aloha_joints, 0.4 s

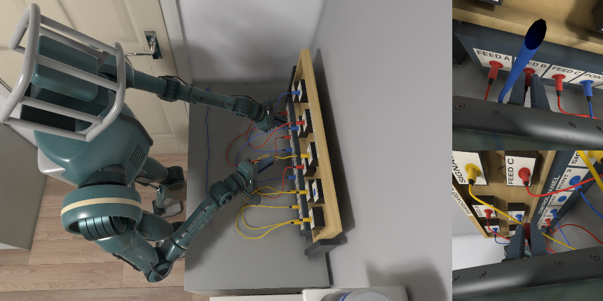R joints 7 18 -29 114 4 -33 -90, 519 -56 172, 87 45 -20, -5 -33 -94, 11. L joints 29 18 -36 83 8 -51 -151, 632 139 65, 77 -13 -62, -16 -99 0, 11. Torso joints 425. Base. Camera 325 -462 1173, 5 43 -90, 98 -17 -3
[0.513, 0.310, -0.624, 1.449, 0.141, -0.887, -2.641, 0.10, 0.118, 0.307, -0.514, 1.994, 0.068, -0.578, -1.575, 0.10, 0.425, 0.000, 0.000, 0.000]

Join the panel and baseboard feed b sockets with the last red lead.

[0.544, 0.291, -0.626, 1.396, 0.139, -0.856, -2.646, 0.00, 0.121, 0.307, -0.514, 1.988, 0.071, -0.576, -1.574, 0.00, 0.425, 0.000, 0.000, 0.000]
